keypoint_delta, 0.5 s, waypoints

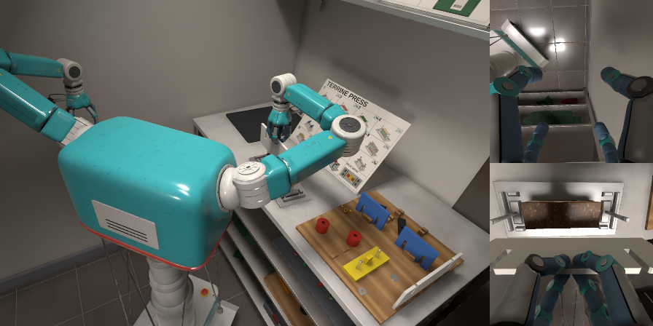R 163 614 927, 3 100 -7, -40 -5 -92, 10, tips 0 -11 123, 12 0 122, 0 12 123, -12 0 123. L -602 642 1025, 0 100 0, -95 0 30, 89, tips 0 51 123, 51 0 123, 0 -51 123, -51 0 123. Base. Camera 831, 4 62 78, 100 -6 0

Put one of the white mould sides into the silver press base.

R492579506495500493503501511t500508496i487500493m500488493r512500494 L501500499495499502504499499t500500500i501500500m500500500r500500500 B500500500
